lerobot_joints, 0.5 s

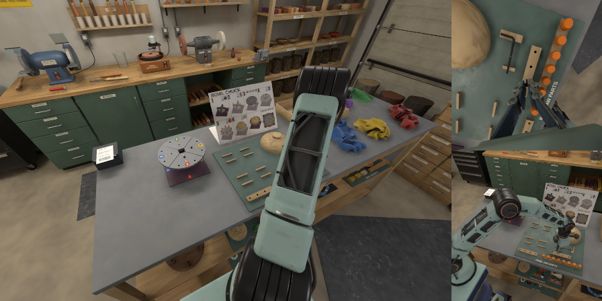R joints 48 50 -5 81 5 49 4, 401 -453 70, 0 0 -100, -85 -53 0, 8. Torso joints 454. Base. Camera -5 99 716, 66 -31 -68, -43 -90 0
{"j1.pos": 47.5, "j2.pos": 50.2, "j3.pos": -5.0, "j4.pos": 80.9, "j5.pos": 5.1, "j6.pos": 49.0, "j7.pos": 4.1, "grip.pos": 5, "t1.pos": 454.2, "forward.pos": 0.0, "left.pos": 0.0, "turn_left.pos": 0.0}

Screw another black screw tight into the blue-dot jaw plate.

{"j1.pos": 42.8, "j2.pos": 41.5, "j3.pos": 3.7, "j4.pos": 89.3, "j5.pos": -3.1, "j6.pos": 49.5, "j7.pos": -18.1, "grip.pos": 0, "t1.pos": 454.1, "forward.pos": 0.0, "left.pos": 0.0, "turn_left.pos": 0.0}
